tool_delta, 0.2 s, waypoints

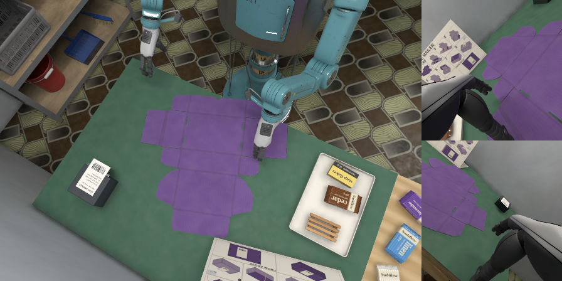R -272 850 590, 0 100 0, -45 0 -89, 96, tips 15 -12 123, 21 106 124, 4 106 125. L 102 908 287, 7 99 11, 26 -12 96, 96, tips 15 12 123, 21 -106 124, 4 -106 125. Base. Camera 1847, -8 95 31, 100 8 0

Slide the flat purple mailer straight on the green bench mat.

R500500500 L497501502500499500500 B500500500
